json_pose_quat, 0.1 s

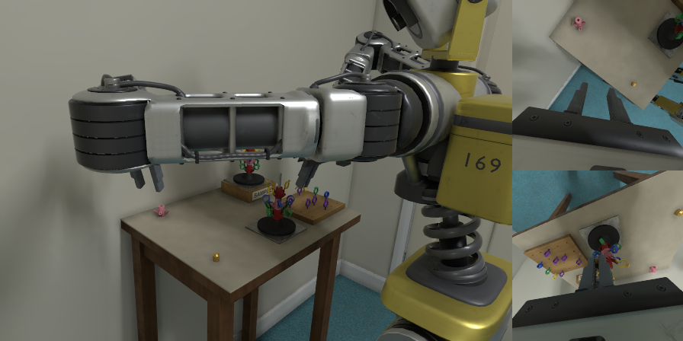R 326 -32 150, 36 -3 -93, 7 100 0, 7. L 484 297 173, 16 -30 -94, -88 -48 0, 36. Base. Camera -187 648 454, 67 -67 -31, -70 -72 5
{"right": {"position": [0.326, -0.032, 0.150], "rotation": [0.185, 0.033, 0.982, -0.007], "gripper": 0.007}, "left": {"position": [0.484, 0.297, 0.173], "rotation": [0.089, 0.846, -0.504, 0.150], "gripper": 0.036}, "base": [0.000, 0.000, 0.000]}

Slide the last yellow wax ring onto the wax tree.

{"right": {"position": [0.339, -0.021, 0.138], "rotation": [0.215, -0.026, 0.976, 0.007]}}
